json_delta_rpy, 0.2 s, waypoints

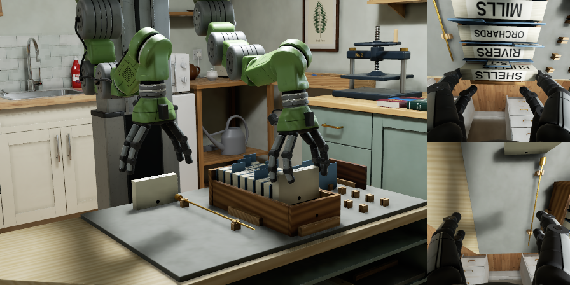R 514 -270 167, 0 1 -100, 0 100 1, 126, tips 18 -74 147, 18 74 146, -18 74 146, -18 -74 146. L 700 0 136, 14 0 -99, 0 100 0, 121, tips 18 69 146, 18 -68 147, -18 -50 150, -18 50 150. Base. Camera 1612 -866 446, -81 56 -19, 57 82 -3

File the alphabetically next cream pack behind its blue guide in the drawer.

{"right": {"position": {"x": 0.0, "y": 0.3, "z": 0.1}, "rotation": {"roll": -0.7, "pitch": 0.3, "yaw": -0.1}, "thumb": {"thumb_x": 0.0, "thumb_y": 0.7, "thumb_z": -0.3}, "index": {"index_x": 0.0, "index_y": -0.1, "index_z": 0.1}, "middle": {"middle_x": 0.0, "middle_y": -0.1, "middle_z": 0.1}, "ring": {"ring_x": 0.0, "ring_y": 0.1, "ring_z": 0.1}}, "left": {"position": {"x": -0.1, "y": 0.4, "z": -25.6}, "rotation": {"roll": 0.0, "pitch": 0.0, "yaw": 0.5}, "grip": 0.85, "thumb": {"thumb_x": 0.0, "thumb_y": -3.0, "thumb_z": 1.0}, "index": {"index_x": 0.0, "index_y": 5.0, "index_z": 1.0}, "middle": {"middle_x": 0.0, "middle_y": 0.3, "middle_z": 0.0}, "ring": {"ring_x": 0.0, "ring_y": -0.3, "ring_z": 0.0}}, "base": {"forward": 0.0, "left": 0.4, "turn_left": 0.0}}
